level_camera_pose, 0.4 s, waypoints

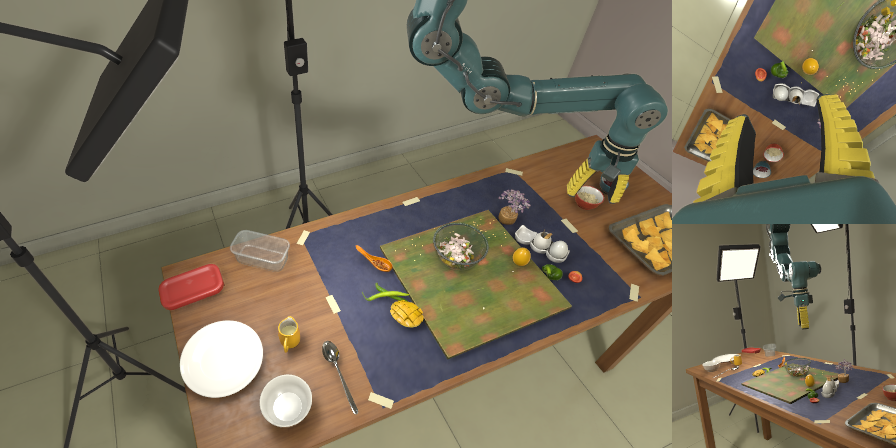R 587 753 758, 0 100 0, -97 0 26, 68. Base. Camera 1070, 0 75 66, 100 0 0
R647688439500600500403500526068 B500500500

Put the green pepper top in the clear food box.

R647712439500600500403500526068
